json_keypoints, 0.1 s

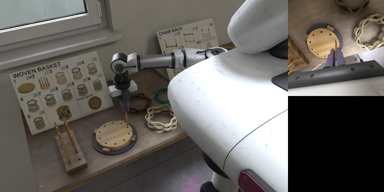R 722 96 139, 0 0 -100, -10 -99 0, 7. Base. Camera -59 389 813, 72 -36 -59, -47 -88 -5
{"arm": {"points": [722.3, 96.6, 259.5, 723.1, 109.7, 139.4, 720.4, 82.7, 139.5]}, "base": [0.0, 0.0, 0.000]}

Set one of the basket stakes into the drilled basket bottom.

{"arm": {"points": [722.6, 97.9, 255.5, 723.0, 107.6, 135.5, 721.0, 87.4, 135.5]}}
